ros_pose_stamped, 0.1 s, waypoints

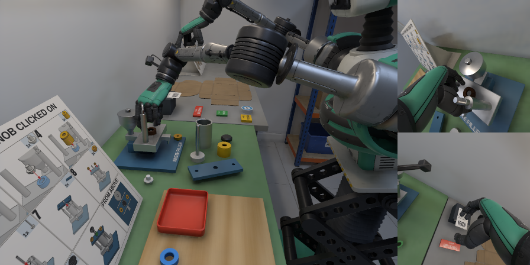R 590 -212 271, 0 0 -100, 100 -5 0, 42, tips 15 18 124, 24 75 125, 6 76 125, -10 40 66, -22 39 59. L 644 64 104, 0 0 -100, -44 -90 0, 28, tips 15 -17 124, 15 -76 125, 6 -44 74, -10 -40 66, -21 -39 60. Base. Camera 358 685 422, 19 -87 -46, -98 -22 2
right_pose: {position: {x: 0.5903, y: -0.2125, z: 0.2708}, orientation: {x: 0.725, y: 0.689, z: -0.001, w: 0.002}}
right_gripper: {position: 0.0423}
right_thumb: {thumb_x: 0.0150, thumb_y: 0.0183, thumb_z: 0.1242}
right_index: {index_x: 0.0240, index_y: 0.0755, index_z: 0.1251}
right_middle: {middle_x: 0.0063, middle_y: 0.0755, middle_z: 0.1250}
right_ring: {ring_x: -0.0102, ring_y: 0.0403, ring_z: 0.0660}
right_little: {little_x: -0.0216, little_y: 0.0388, little_z: 0.0594}
left_pose: {position: {x: 0.6436, y: 0.0638, z: 0.1043}, orientation: {x: 0.974, y: -0.226, z: -0.001, w: 0.001}}
left_gripper: {position: 0.0281}
left_thumb: {thumb_x: 0.0151, thumb_y: -0.0171, thumb_z: 0.1241}
left_index: {index_x: 0.0154, index_y: -0.0765, index_z: 0.1251}
left_middle: {middle_x: 0.0062, middle_y: -0.0439, middle_z: 0.0744}
left_ring: {ring_x: -0.0098, ring_y: -0.0403, ring_z: 0.0657}
left_little: {little_x: -0.0215, little_y: -0.0393, little_z: 0.0597}
base: {forward: 0.0000, left: 0.0000, turn_left: 0.000}

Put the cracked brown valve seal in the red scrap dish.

right_pose: {position: {x: 0.5896, y: -0.2131, z: 0.2710}, orientation: {x: 0.725, y: 0.688, z: -0.001, w: 0.002}}
right_gripper: {position: 0.0421}
right_thumb: {thumb_x: 0.0150, thumb_y: 0.0171, thumb_z: 0.1242}
right_index: {index_x: 0.0241, index_y: 0.0759, index_z: 0.1254}
right_middle: {middle_x: 0.0062, middle_y: 0.0760, middle_z: 0.1251}
right_ring: {ring_x: -0.0106, ring_y: 0.0417, ring_z: 0.0646}
right_little: {little_x: -0.0212, little_y: 0.0394, little_z: 0.0586}
left_pose: {position: {x: 0.6436, y: 0.0637, z: 0.0907}, orientation: {x: 0.974, y: -0.227, z: 0.000, w: 0.002}}
left_gripper: {position: 0.0284}
left_thumb: {thumb_x: 0.0152, thumb_y: -0.0167, thumb_z: 0.1241}
left_middle: {middle_x: 0.0063, middle_y: -0.0439, middle_z: 0.0741}
left_ring: {ring_x: -0.0099, ring_y: -0.0403, ring_z: 0.0658}
left_little: {little_x: -0.0213, little_y: -0.0395, little_z: 0.0595}
base: {forward: 0.0001, left: 0.0002, turn_left: 0.001}
